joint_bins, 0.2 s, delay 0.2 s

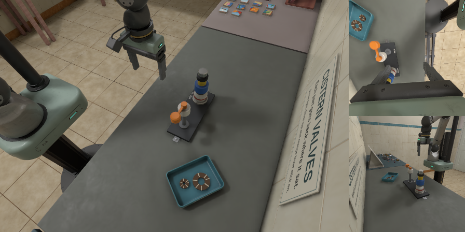R joints -81 25 -55 102 22 64 110, 415 299 248, 1 1 -100, -100 1 -1, 89. Torso joints 526. Camera 712 -33 646, -30 46 -83, 87 49 -4

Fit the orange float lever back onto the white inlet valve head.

128 128 128 128 128 128 128 207 128
